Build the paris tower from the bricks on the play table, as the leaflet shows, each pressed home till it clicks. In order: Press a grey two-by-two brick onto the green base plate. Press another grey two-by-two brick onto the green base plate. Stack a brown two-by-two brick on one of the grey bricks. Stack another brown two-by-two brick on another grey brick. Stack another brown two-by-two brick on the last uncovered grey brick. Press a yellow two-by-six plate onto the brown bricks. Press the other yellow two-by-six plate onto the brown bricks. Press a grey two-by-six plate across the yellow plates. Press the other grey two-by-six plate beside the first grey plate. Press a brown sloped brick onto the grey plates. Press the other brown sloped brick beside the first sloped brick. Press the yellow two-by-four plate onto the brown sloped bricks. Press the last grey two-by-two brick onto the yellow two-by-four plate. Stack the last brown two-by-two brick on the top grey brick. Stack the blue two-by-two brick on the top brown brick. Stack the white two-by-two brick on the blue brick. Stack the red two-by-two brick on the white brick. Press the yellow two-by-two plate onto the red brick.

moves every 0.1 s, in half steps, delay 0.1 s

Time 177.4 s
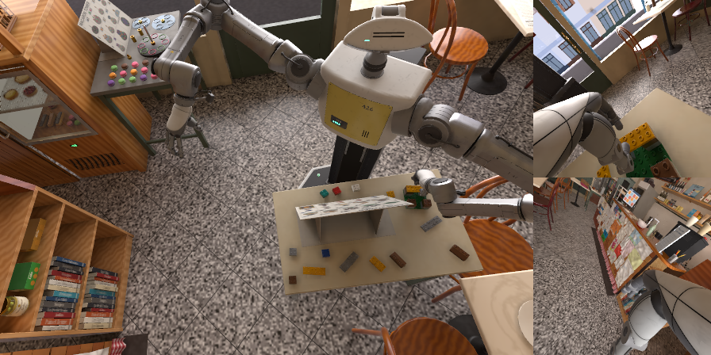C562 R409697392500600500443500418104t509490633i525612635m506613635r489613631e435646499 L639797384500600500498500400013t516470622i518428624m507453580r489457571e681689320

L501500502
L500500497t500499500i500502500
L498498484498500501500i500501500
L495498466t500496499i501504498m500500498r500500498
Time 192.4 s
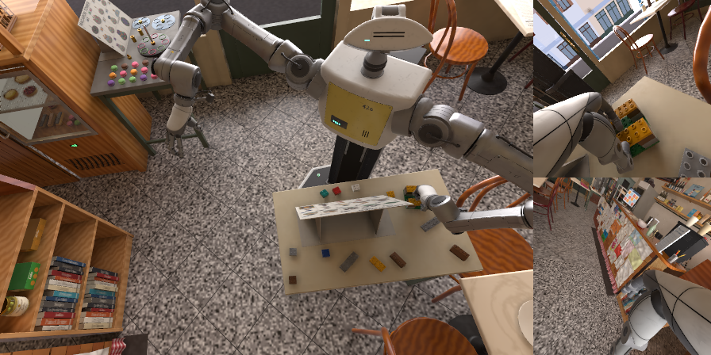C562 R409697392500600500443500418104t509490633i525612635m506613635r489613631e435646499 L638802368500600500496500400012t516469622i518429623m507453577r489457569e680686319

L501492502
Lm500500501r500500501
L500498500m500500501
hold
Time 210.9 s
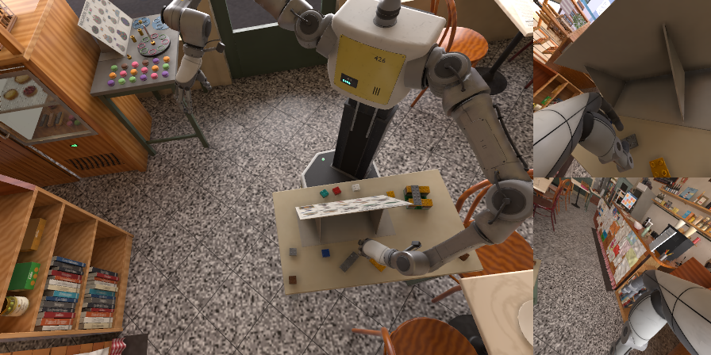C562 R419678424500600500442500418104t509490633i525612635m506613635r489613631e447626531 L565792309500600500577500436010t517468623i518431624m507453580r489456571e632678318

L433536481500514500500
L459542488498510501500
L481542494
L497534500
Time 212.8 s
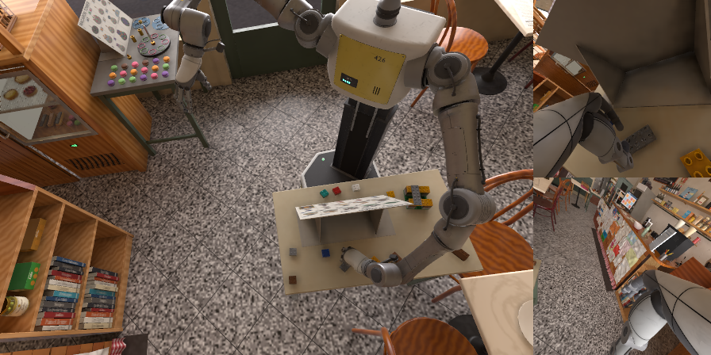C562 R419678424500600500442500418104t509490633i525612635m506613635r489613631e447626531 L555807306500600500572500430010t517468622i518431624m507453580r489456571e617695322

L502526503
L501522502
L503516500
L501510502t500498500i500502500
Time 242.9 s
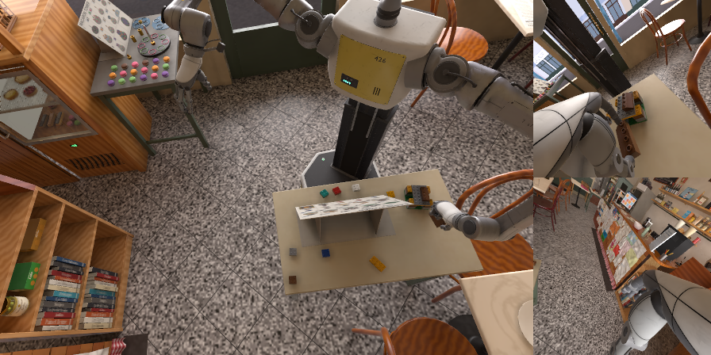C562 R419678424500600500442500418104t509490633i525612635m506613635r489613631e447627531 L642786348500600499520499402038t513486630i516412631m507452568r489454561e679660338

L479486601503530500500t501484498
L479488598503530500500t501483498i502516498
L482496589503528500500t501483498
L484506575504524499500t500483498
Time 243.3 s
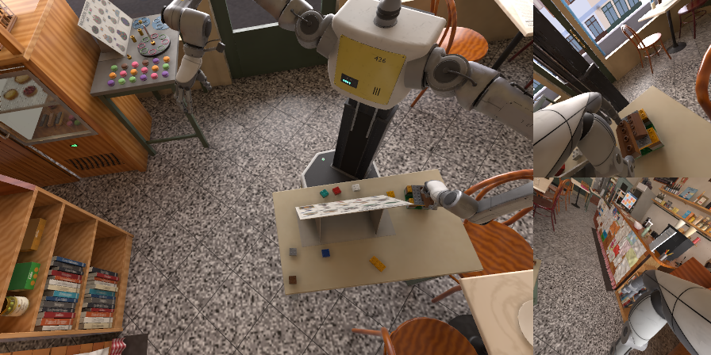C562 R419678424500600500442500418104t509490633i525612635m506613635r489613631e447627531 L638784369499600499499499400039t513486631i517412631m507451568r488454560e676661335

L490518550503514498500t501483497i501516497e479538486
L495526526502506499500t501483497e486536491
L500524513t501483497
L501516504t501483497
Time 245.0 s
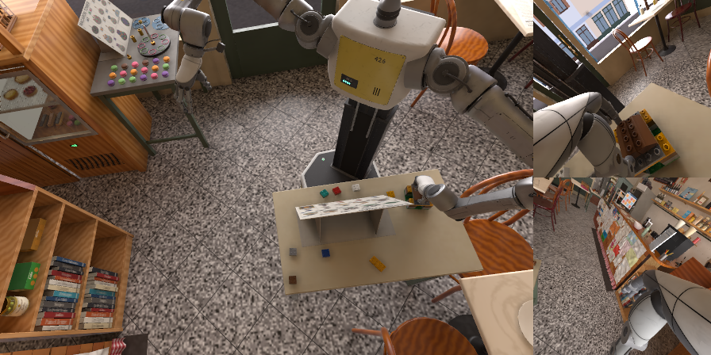C562 R419678424500600500442500418104t509490633i525612635m506613635r489613631e447627531 L636796376500600500493500400039t513487631i516413631m507451567r488454560e670674332

L501500502t501483498
L498500501t501483498i501515498
L500500500t501483497
L503500498t501483497i501514498
L504500499t501484497
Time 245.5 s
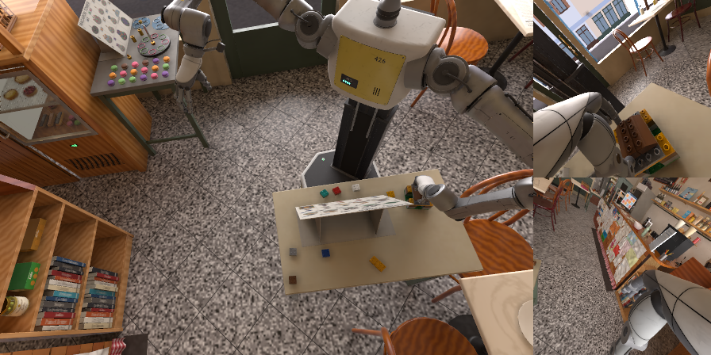C562 R419678424500600500442500418104t509490633i525612635m506613635r489613631e447627531 L636796376500600500493500400039t513487631i516413631m507451567r488454560e670674332

L505502504t501484498
L502502506t501485498
L502500506t501485498i502514498
L500500503t501485498i502513498
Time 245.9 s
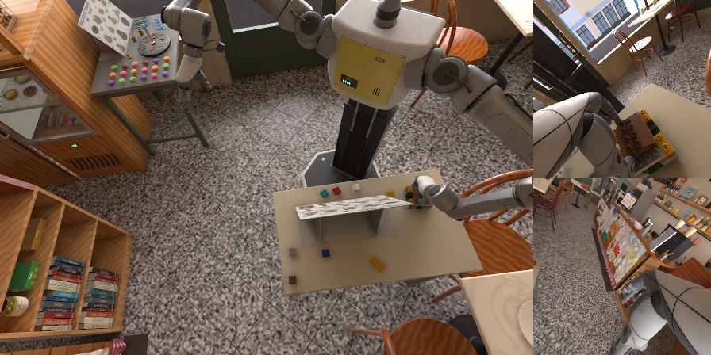C562 R419678424500600500442500418104t509490633i525612635m506613635r489613631e447627531 L636796376500600500493500400039t513487631i516413631m507451567r488454560e670674332

L500502500t501485498
Lt500485498
L502504499t501489499i501510499
Lt500496500i500503500
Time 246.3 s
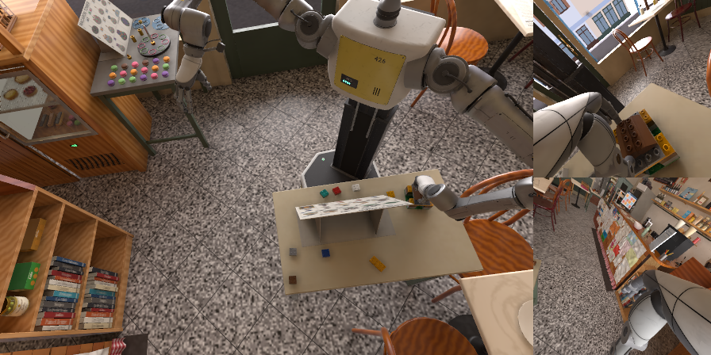C562 R419678424500600500442500418104t509490633i525612635m506613635r489613631e447627531 L636797376500600500493500400039t513487630i517412631m507451567r488454560e670674332

L500500500500500500500t500501500i500500501
L500498500t500501501i500500501
L500496500i500500502
L501486502t500500502i500500502
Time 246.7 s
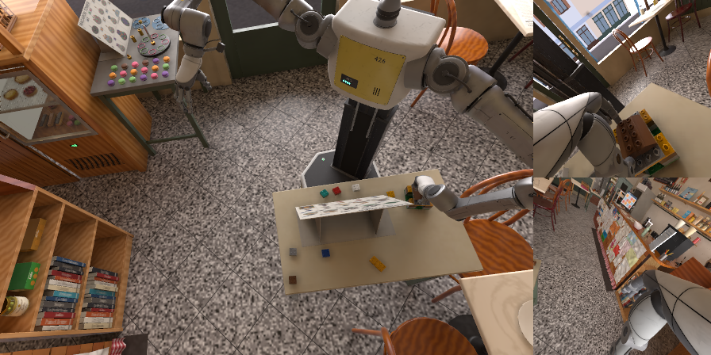C562 R419678424500600500442500418104t509490633i525612635m506613635r489613631e447627531 L636796376500600500493500400042t512489631i516410632m507451567r488454560e670674332

L501478502
L497476502t500500502
L494478502500502500500t500500498i500499498m500502513r501503511
L494484502t501497493i500503494
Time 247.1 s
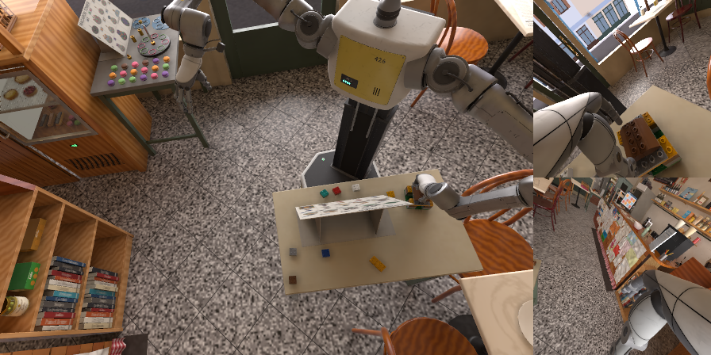C562 R419678424500600500442500418104t509490633i525612635m506613635r489613631e447627531 L635792376500600500492500400041t512489633i516410633m507452570r489455562e671670332

L498492501t502493490i500506491
Lt502491492i500509493r500500503
Lt502490496i501509496
Lt501492498i501510498
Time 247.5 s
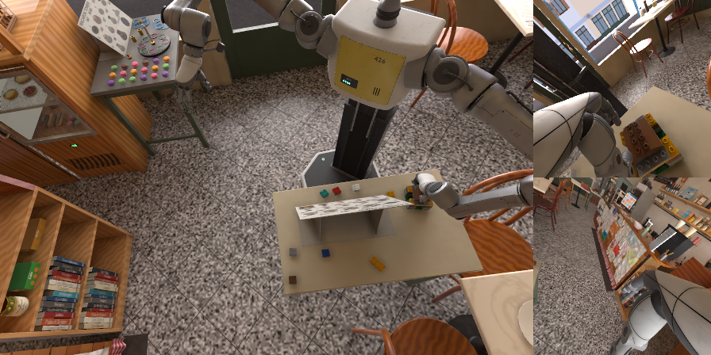C562 R419678424500600500442500418104t509490633i525612635m506613635r489613631e447627531 L635791376500600500492500400026t515479623i517420624m507453580r489457571e671670332

Li501509499
L501500502
L501502502t500497500i500505500
L501504502t501496500i501505500
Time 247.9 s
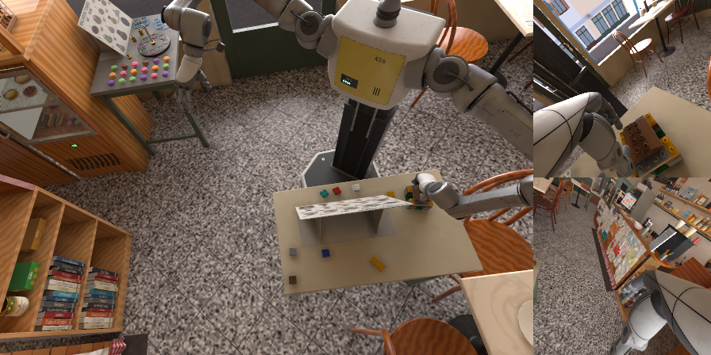C562 R419678424500600500442500418104t509490633i525612635m506613635r489613631e447627531 L635791376500600500492500400017t516474622i518428623m507453580r489457571e671670332

L501504502
L501504502t500496500
L501504502t501496500i500501500
L500504500t500499500i500501500
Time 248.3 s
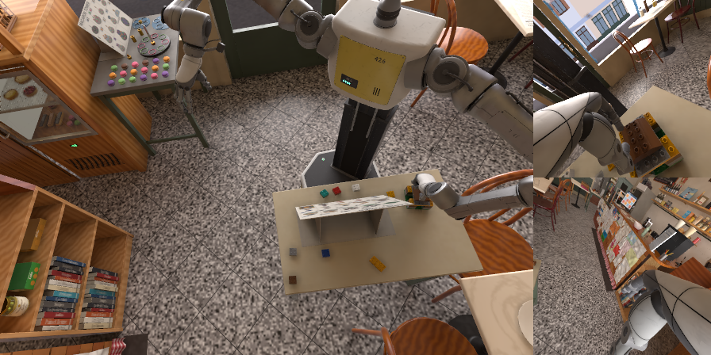C562 R419678424500600500442500418104t509490633i525612635m506613635r489613631e447627531 L635792376500600500492500400010t516469622i519432623m507453580r489457571e671671332

Lt500493498i501508497m500500498r500500498
L501502502t500498500i499500500m500499500r500500501
L501502502t500495499i500504499m500500499r500500499
Lt500501501i499496502m500500501r500500501
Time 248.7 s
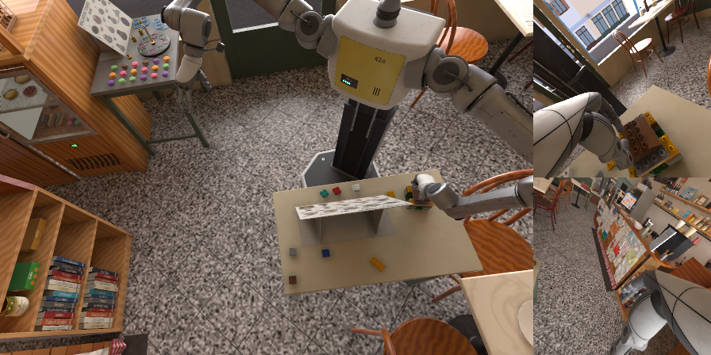C562 R419678424500600500442500418104t509490633i525612635m506613635r489613631e447627531 L635793376500600500492500400005t517465621i519434623m507453579r489457571e670672332

Lm500500501
hold
hold
L501508502
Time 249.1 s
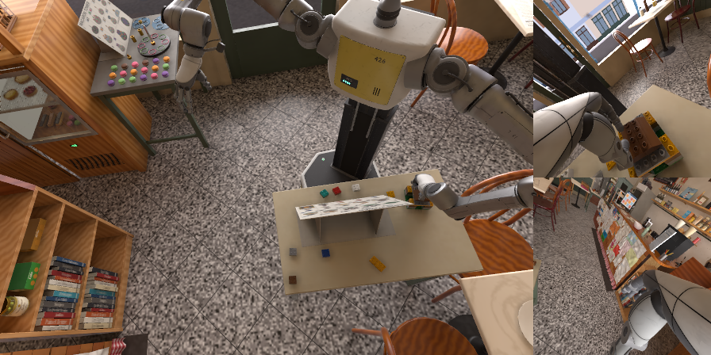C562 R419678424500600500442500418104t509490633i525612635m506613635r489613631e447627531 L635793376500600500492500400007t517466622i518432624m507453580r489457571e670672332

L501516502
L501516502
L501512502
L501514502
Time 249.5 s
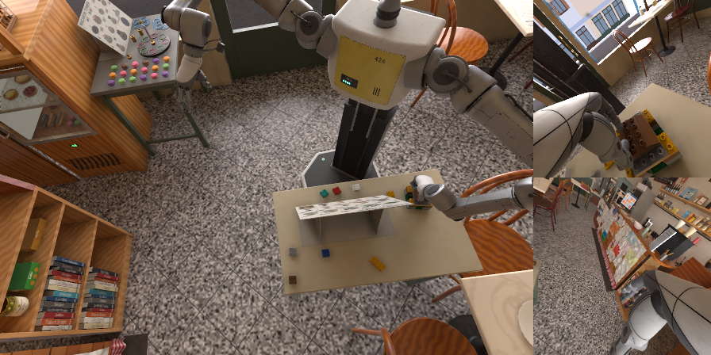C562 R419678424500600500442500418104t509490633i525612635m506613635r489613631e447627531 L635796376500600500492500400007t517466622i518433623m507453580r489457571e669674332

L502520499
R503498500 L502524499
L502526499t500499501i500501501
L503524498t500495500i500504500m500500497r500500498
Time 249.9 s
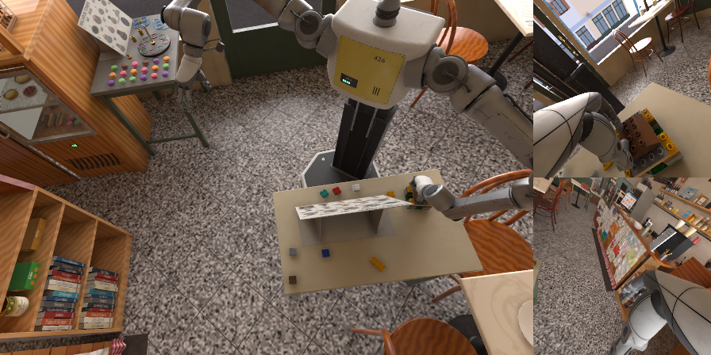C562 R419678425500600500442500418104t509490633i525612635m506613635r489613631e447627531 L635797377501600500492500400006t517466620i519434621m507453580r489457571e669676332

Lt500490498i501509498r500500497
Lt501484497i502513496m500500496r500500497
Lt501487498m500500497r500500497
L506514498t500493501i501505500m500500497r500500497
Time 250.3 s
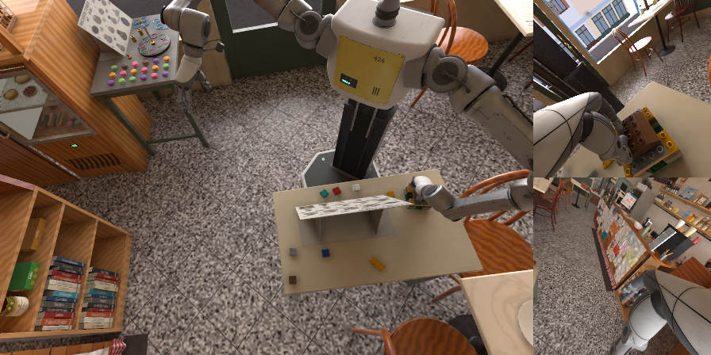C562 R419678424500600500442500418104t509490633i525612635m506613635r489613631e447627531 L634798376500600500492500400000t519456617i520444617m507453576r489457568e668676332

L508500501t498501503i499498503m500500497r500500497
L508486501t498503504i499496504m500500497r500500497
L506482501t498505503i498494503m500500497r500499497
L501484502t499507503i499493503m500500503r500500506
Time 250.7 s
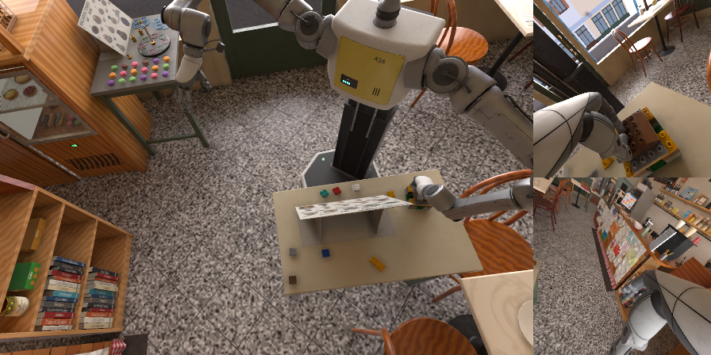C562 R419678424500600500442500418104t509490633i525612635m506613635r489613631e447627531 L635796376500600500492500400000t518458620i519440621m507453572r489456564e670674332

L500490503t499508502i499492502r500501506
L500492503r500501506
Lm500500502r500500503
Lm500500502
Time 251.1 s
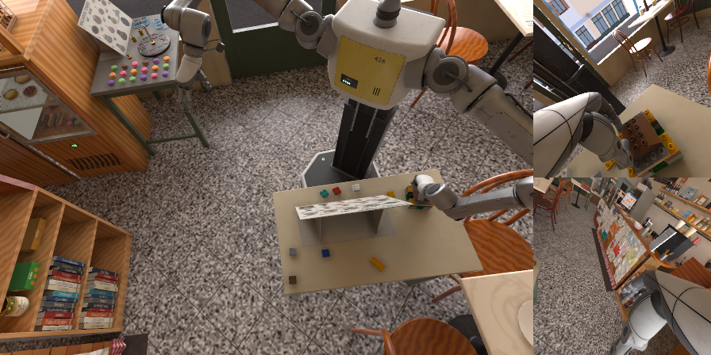C562 R419678424500600500442500418104t509490633i525612635m506613635r489613631e447627531 L635794376500600500492500400007t517466622i518432623m507453576r489457571e670673332

Lt500501500m500500502
L500486500t500502500i500499500m500500502
L500468497m500500502
L500462483500494500500m500500502
L495464464500484500500
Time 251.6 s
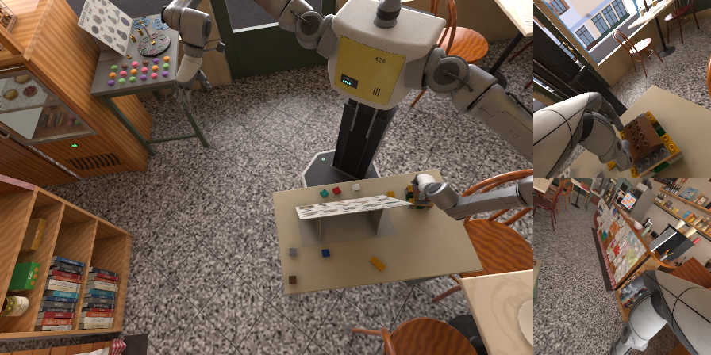C562 R419678424500600500442500418104t509490633i525612635m506613635r489613631e447627531 L635790375500600500493500400009t517467622i518431624m507453579r489457572e673668333

L493474450500474500500
L494488445500468500500
L494496445500466500500
L494498445500464500500
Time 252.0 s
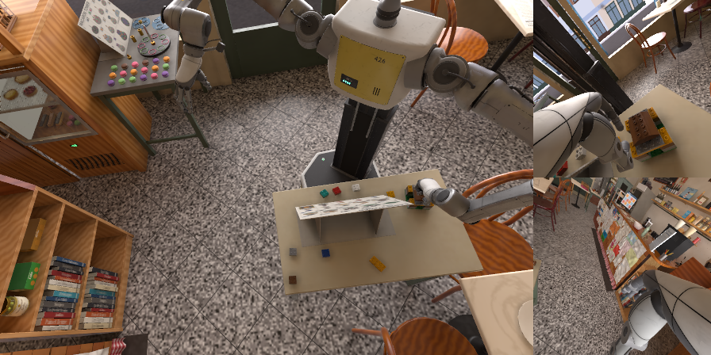C562 R419678424500600500442500418104t509490633i525612635m506613635r489613631e447627531 L633785364500600500513500401009t517468622i518431624m507453580r489457572e677663337

L492500443498464501500
L492502443498464501500
L494500445498464501500
L494500445498462501500
